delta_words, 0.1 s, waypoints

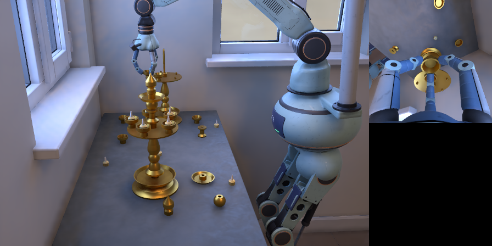R -146 382 1433, 0 100 5, -52 -4 85, 36, tips 0 -26 146, 23 13 146, -23 13 146. Base. Camera 648, 0 39 92, 100 1 0

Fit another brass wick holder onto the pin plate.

R left 15 up 30 away 63 tipaway 1 cw 14 close 15t500510497i486493495m513492494 B500500500
